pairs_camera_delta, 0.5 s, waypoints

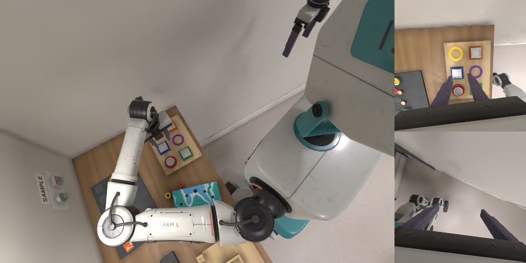R 399 -354 788, 6 39 92, 70 -67 24, 128. L -146 39 811, 6 38 92, 82 -55 17, 46. Base. Camera 835, -6 -39 -92

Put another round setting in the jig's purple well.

R: position x=+0 y=+0 z=+0 rotation rx=+0.1 ry=+0.0 rz=+0.0 | L: position x=-32 y=+172 z=-70 rotation rx=-1.1 ry=-3.2 rz=-7.5
